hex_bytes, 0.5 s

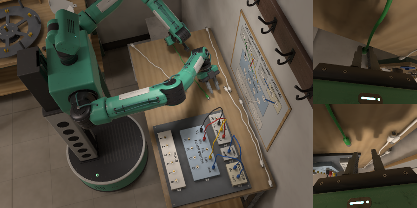R 182 1500 932, 35 75 -56, 84 0 54, 32. L -55 1504 1301, -37 75 55, -83 0 -56, 14. Base. Camera 1542, -7 87 49, 100 9 0

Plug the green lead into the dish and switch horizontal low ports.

75F7816FE839800838B51800800800800800800FFF800800800
